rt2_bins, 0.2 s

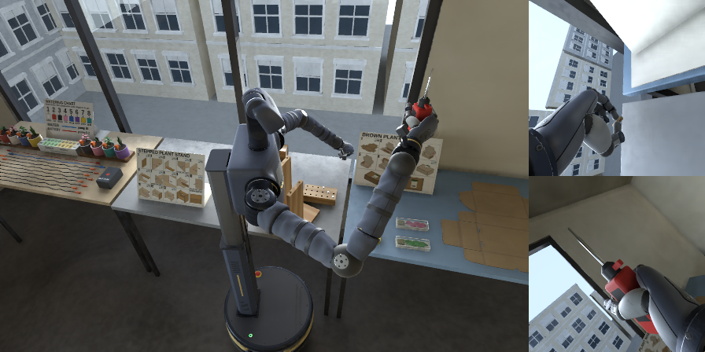R 549 -48 1626, -15 99 8, 95 13 28, 0, tips 24 33 125, 21 47 113, 6 33 95, -8 32 95, -26 44 104. L 457 690 822, -14 33 -93, -92 -39 0, 0, tips 17 -36 107, 19 -55 108, 7 -44 67, -10 -41 60, -22 -40 54. Base. Camera 222 -1012 2225, -12 73 -67, 99 9 -8

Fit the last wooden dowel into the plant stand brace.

0 128 128 128 128 128 128 255 128 128 128 128 128 128 128 128 128 128 128 128 128 128 128 112 123 130 125 127 149 254 128 128 128 128 128 128 128 128 128 128 128 128 128 128 128 128 128 128
